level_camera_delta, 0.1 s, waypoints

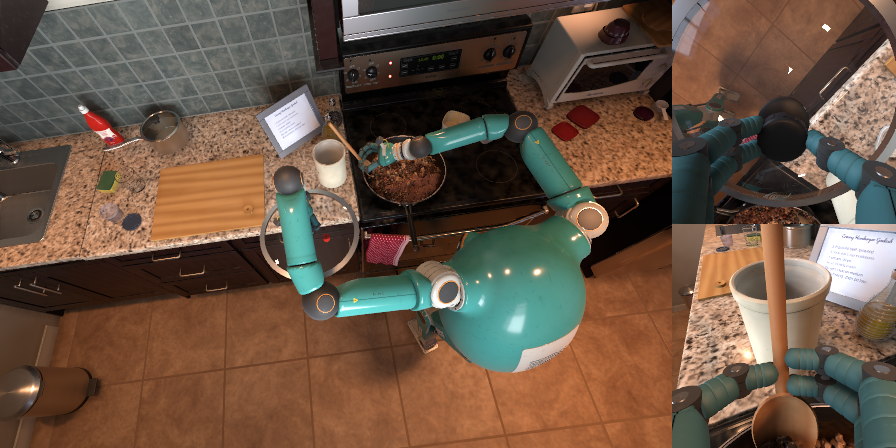R 7 997 744, -87 46 18, 20 0 98, 5, tips 0 -13 129, 12 9 131, -12 9 130. L -164 881 431, 1 100 0, -69 1 73, 33, tips 0 26 145, 12 -24 146, -12 -24 146. Base. Camera 1124, -7 90 43, 100 8 0

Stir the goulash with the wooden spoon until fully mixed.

R514523520501497500495t500517488i500486491m500486491 L500498500500500500486t500470488i500524491m500525489 B500500500
